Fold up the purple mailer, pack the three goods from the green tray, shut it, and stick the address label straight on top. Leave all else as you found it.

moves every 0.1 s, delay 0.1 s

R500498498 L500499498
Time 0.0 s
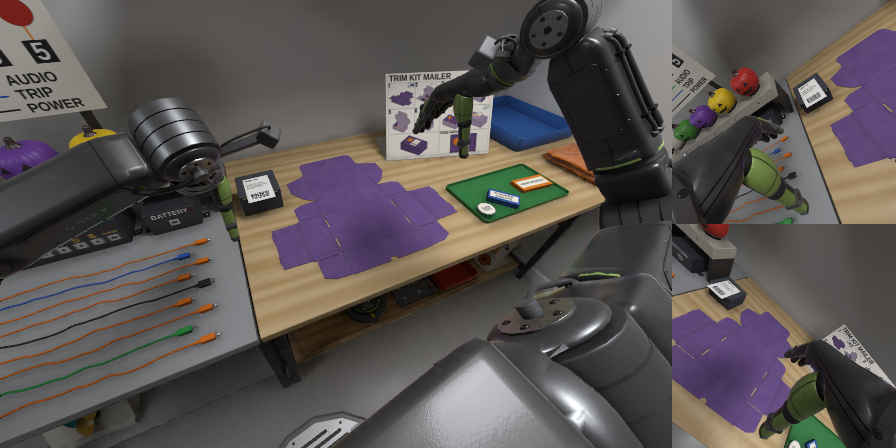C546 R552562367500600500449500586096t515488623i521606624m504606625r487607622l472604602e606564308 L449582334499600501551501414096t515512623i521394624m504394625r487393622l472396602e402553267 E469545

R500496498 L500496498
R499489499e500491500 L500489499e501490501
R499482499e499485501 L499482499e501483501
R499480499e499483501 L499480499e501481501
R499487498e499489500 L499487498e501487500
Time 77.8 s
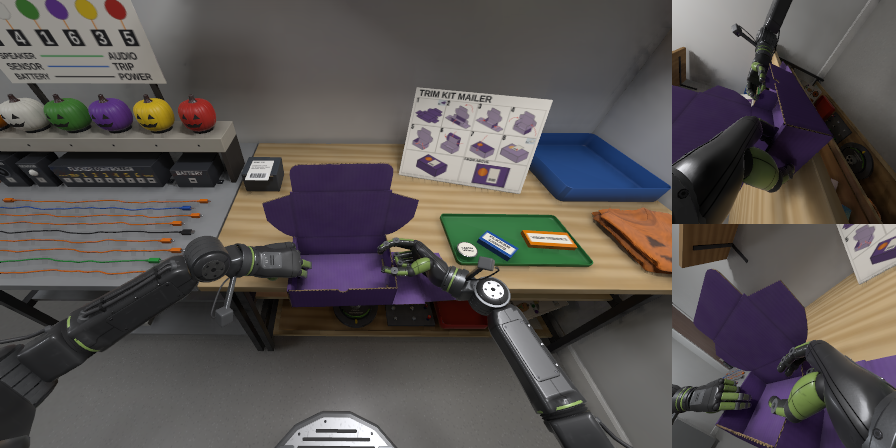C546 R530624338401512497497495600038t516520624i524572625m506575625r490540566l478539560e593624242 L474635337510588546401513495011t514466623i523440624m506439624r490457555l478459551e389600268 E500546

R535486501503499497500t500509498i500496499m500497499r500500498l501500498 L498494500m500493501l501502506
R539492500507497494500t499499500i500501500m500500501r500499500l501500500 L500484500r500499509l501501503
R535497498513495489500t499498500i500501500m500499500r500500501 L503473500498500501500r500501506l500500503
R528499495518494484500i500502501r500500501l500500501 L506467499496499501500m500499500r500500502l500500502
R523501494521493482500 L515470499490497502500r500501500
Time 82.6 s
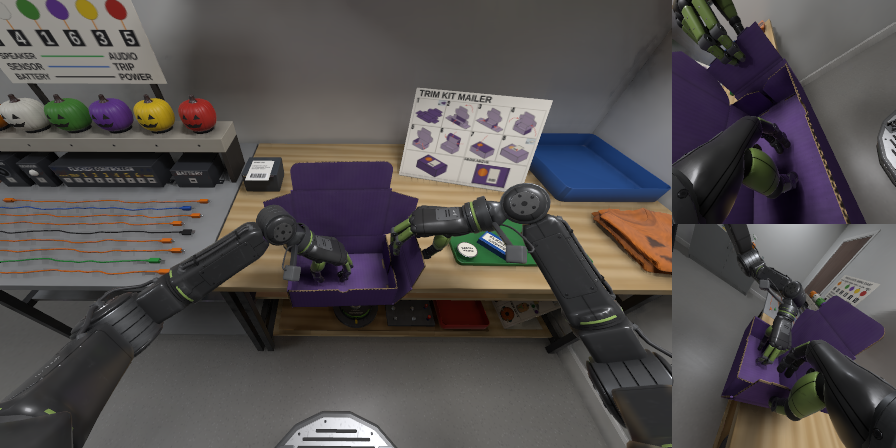C546 R538611334473596505406473520035t516521625i524572626m506572625r490540566l479539560e604605271 L497640337500600501402500480035t515478624i524427626m507429625r490460566l478461560e415604289 E500546

R478498501499497495500
R492498501500498498500
R508496502500499502500 Li502488501
R523494503501500507500
R536493504501501510500t499501500 Li501489501
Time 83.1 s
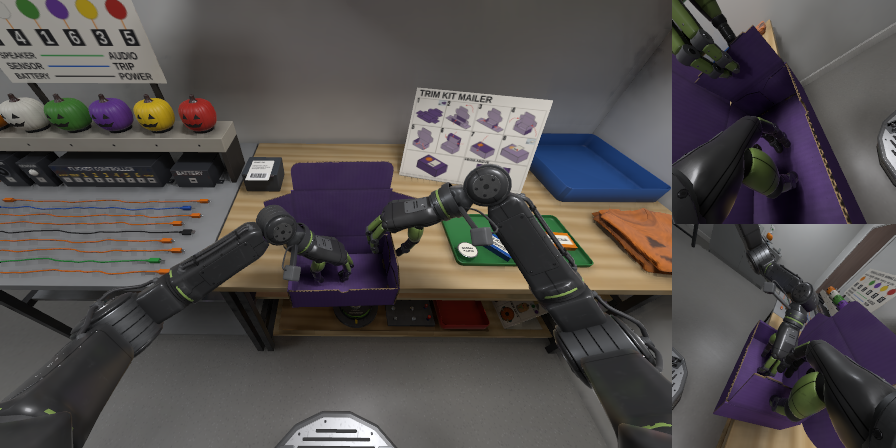C546 R530609334481598502403481515034t515522624i524572626m506572625r490540566l479539560e599602280 L497640337500600500402500480037t515478624i524426626m506427625r490460566l478461560e415604289 E500546

R544493506502500513500 Lm500493503
R549496507502500514500
R550502507502500515500 Li501490501
R551508504501500514500t500499500 Lm501493503
R550514501501500512500 Li501490501m501494503
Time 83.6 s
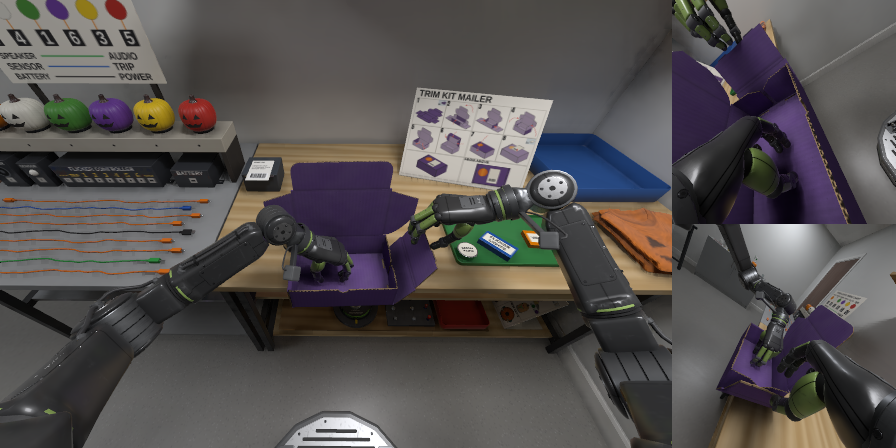C546 R551606337459591506410458514034t515523624i524572626m506572625r490540566l479539560e607603269 L497640337500600500402500480036t515478624i524427626m506427625r490460566l478461560e415604289 E500546

R548522498501500510500
R543530497501500509500 Li501490501
R534530498501500508500 Li501490501
R522525501501500507500 Lt501500500
R511517502500500505500 Li500490501
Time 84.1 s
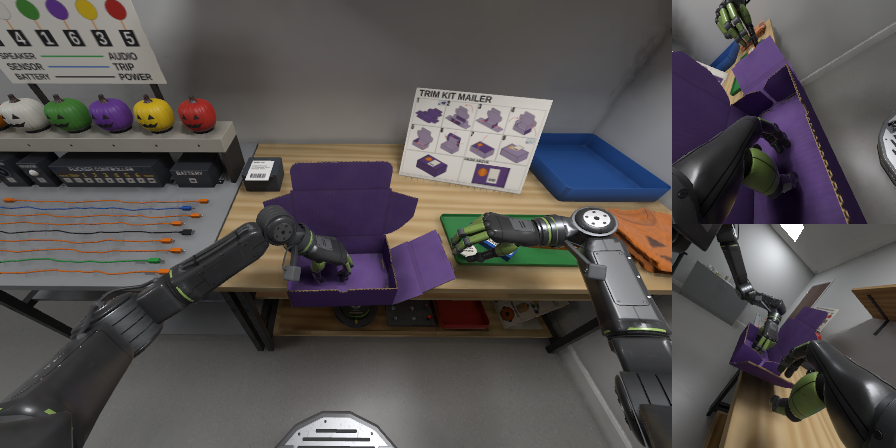C546 R575617336441580509421441513035t514522624i524572626m506572625r490540566l479539560e609605262 L497640337500600501402500480036t515478624i524427625m506428625r490460566l478461560e415604289 E500546

R503507502 Li500491501
R500502501
hold
R500500500
hold
Lm501493503
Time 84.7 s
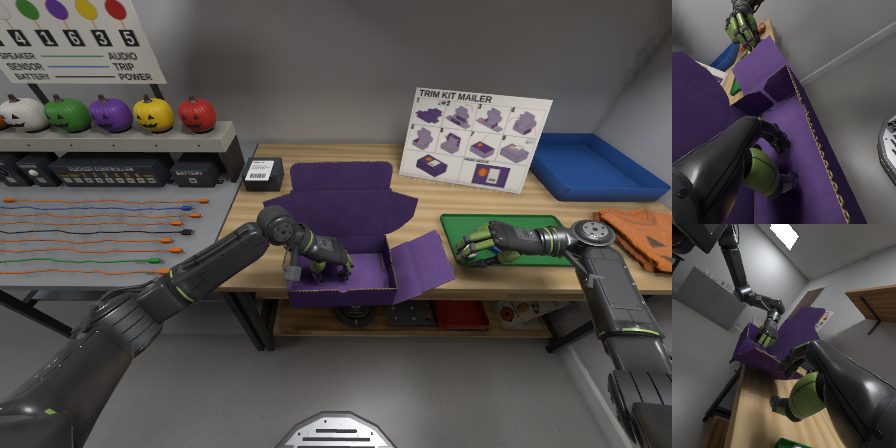C546 R578622336438578509423437513035t514522624i524572626m506572625r490540566l479539560e608606262 L497640337500600501402500480036t515479624i524428625m506428625r490460566l478461560e415604289 E500546

Lt501499500
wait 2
R499506502500499500500 Li499491502m502493503
R496513504500498501500
R489517505500498502500 Li499492502
R481517504500498502500 Lt499500500
R474506503500499502500 Li500491501m501493502
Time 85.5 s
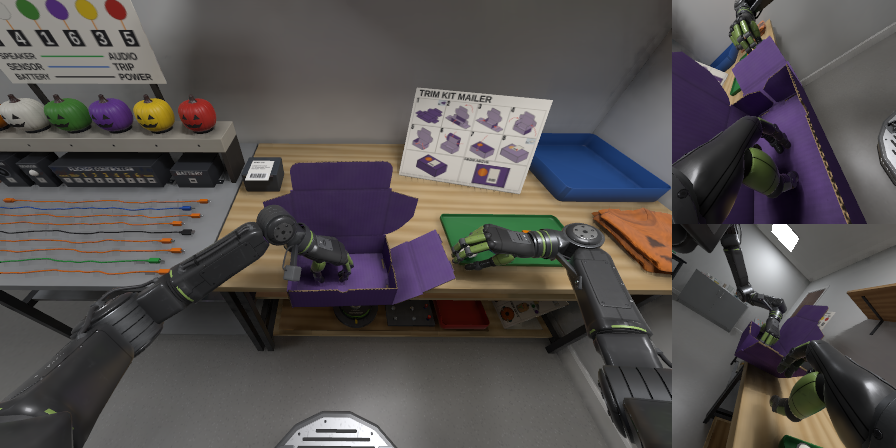C546 R576626337436577508424436511035t514522624i524572626m506572625r490540566l479539560e605607264 L497640337500600501402500480035t516478624i524428626m507428626r490460566l478461560e415604289 E500546

R470493501501499502500
R469482501501499502500
R468478501
R466479501500498501500
R463483501500497501500 Lm500494502
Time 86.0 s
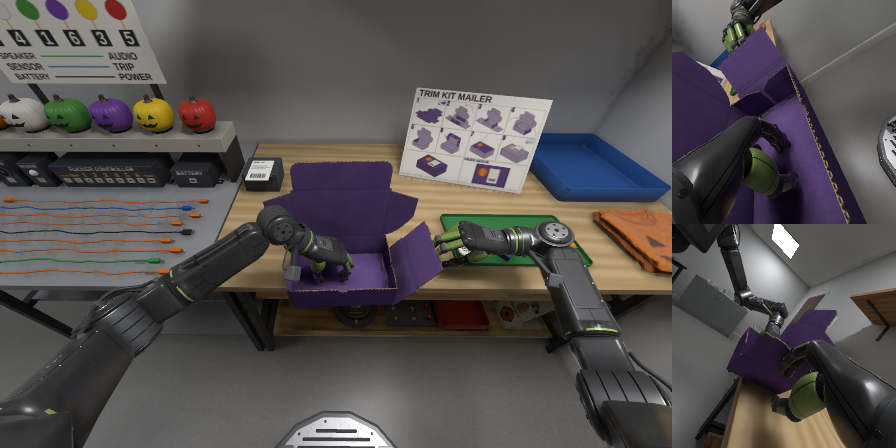C546 R560622338434575507426434509035t514522624i524572626m506571625r490540566l479539560e601612264 L497640337500600500402500480035t515478624i524428626m507428625r490460566l478461560e415604289 E500546

R462489501500496500500
R463495501500496499500m500501501 Li500491500
R468504503500496498500
R473511504500496498500e489502509
R478515504500497500500m500501500 Lt500501500i500492501
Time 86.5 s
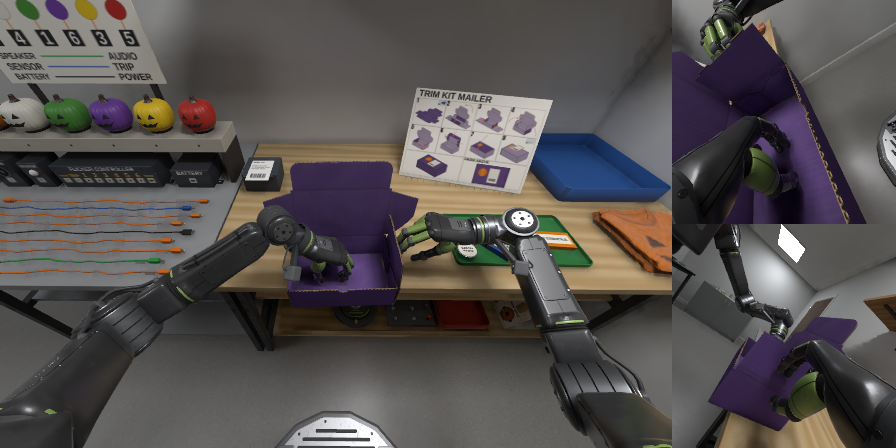C546 R541618339435576502425435504035t514522624i524572626m506572626r490540566l479539560e594614269 L497640337500600500402500480035t515478624i523427625m507427625r490460566l478461560e415604289 E500546

R482517503i500502500
R485515502500500496500 Lt500499500i500494501m500496502
R487511500500500490500i500502500 Lt501495499i500500501m500501500r500500499l501499499
R490508500500500483500m500501501 Lt501491499i500502500m500503500r500500497l501500497
R493508500499500479500i500499500
